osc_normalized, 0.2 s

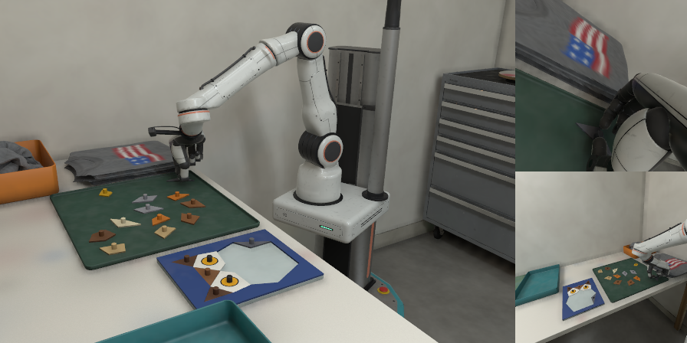R 419 -294 10, -4 -4 -100, -58 -81 6, 5, tips 24 47 154, 25 86 157, 9 61 105, -14 57 94, -30 56 84. Base. Camera 1448 772 575, -75 -56 -35, -60 80 1

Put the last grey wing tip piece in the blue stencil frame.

[-0.002, 0.003, -0.021, 0.000, 0.000, 0.000, 1.00, 0.006, 0.013, 0.000, 0.006, -0.012, 0.000, 0.000, 0.000, 0.000, 0.000, 0.000, 0.000, 0.000, 0.000, 0.000, 0.000, 0.000, 0.000]
